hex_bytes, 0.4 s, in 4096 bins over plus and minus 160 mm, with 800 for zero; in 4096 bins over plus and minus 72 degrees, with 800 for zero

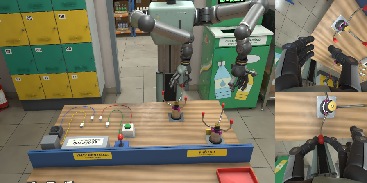R 253 791 1398, -8 100 -5, -99 -9 -6, 7, tips 0 -13 143, 23 78 145, 0 11 146, -23 77 145. L 512 696 1167, -1 100 1, -85 0 -53, 37, tips 0 28 145, 23 -26 147, 0 -26 146, -23 -26 146. Base. Camera 996, -3 51 86, 100 5 0

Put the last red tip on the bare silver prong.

80B7FA7F8800800800FFF8006F887B80080080080099C8FD800800800800800800800800800B65800800800800800800800800800800800800800800800
